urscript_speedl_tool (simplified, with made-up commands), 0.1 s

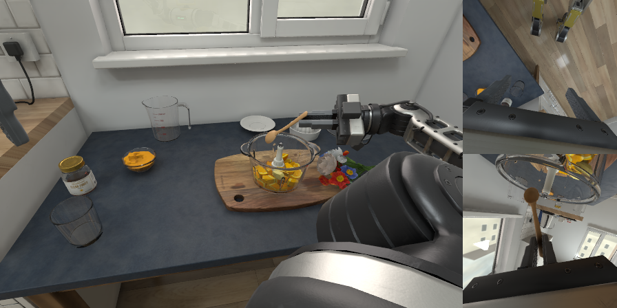R 175 243 491, -96 12 23, -15 49 -86, 11. L -221 92 118, 0 100 0, -58 0 -81, 110. Camera 463, 0 57 82, 100 0 0

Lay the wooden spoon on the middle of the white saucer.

right: speedl(in_tool([0.000, 0.000, 0.000, 0.00, 0.00, 0.00]), a=5)
right: rq_move(255)
left: speedl(in_tool([0.000, 0.000, 0.000, 0.00, 0.00, 0.00]), a=5)
left: rq_move(0)
